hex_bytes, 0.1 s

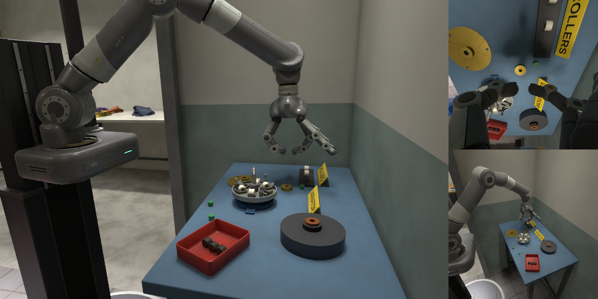R 191 244 834, 1 99 -12, 96 -4 -27, 17, tips 0 -21 158, 30 124 157, 0 19 161, -30 123 159. Base. Camera 361, -1 26 97, 100 4 0

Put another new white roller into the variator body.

90D8888807F9843805E49800800800800800800800800800800800800800800800
